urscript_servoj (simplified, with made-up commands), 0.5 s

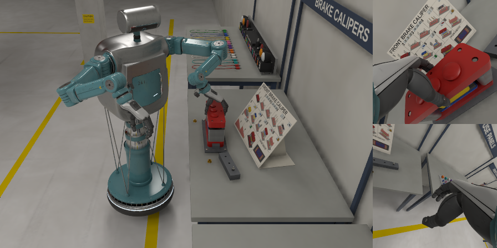R joints 92 62 -60 86 78 -78 11, 579 -392 318, 0 0 -100, 98 17 0, 59, tips 15 10 125, 24 84 125, 6 84 125. L joints 102 28 -105 109 60 -99 126, 506 162 154, -1 1 -100, -71 -71 0, 82, tips 15 2 125, 24 -95 125, 6 -95 125. Torso joints 301. Base. Camera 1511 -1087 1074, -59 61 -53, 71 70 1
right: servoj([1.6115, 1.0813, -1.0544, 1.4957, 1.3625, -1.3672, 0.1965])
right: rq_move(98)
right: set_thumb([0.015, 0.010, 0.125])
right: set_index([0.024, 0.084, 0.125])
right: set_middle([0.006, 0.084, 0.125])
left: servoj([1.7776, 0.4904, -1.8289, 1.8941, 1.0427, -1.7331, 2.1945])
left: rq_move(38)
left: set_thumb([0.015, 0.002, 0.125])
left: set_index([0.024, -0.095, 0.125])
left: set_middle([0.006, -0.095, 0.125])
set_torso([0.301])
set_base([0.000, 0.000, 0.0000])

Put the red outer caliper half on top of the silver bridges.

right: servoj([1.6134, 1.0834, -1.0531, 1.4986, 1.3637, -1.3694, 0.1973])
right: rq_move(99)
right: set_middle([0.007, 0.084, 0.125])
left: servoj([1.7663, 0.4895, -1.8454, 1.8945, 1.0268, -1.7194, 2.2086])
left: rq_move(77)
left: set_thumb([0.017, -0.046, 0.120])
left: set_index([0.022, -0.069, 0.124])
left: set_middle([0.006, -0.070, 0.121])
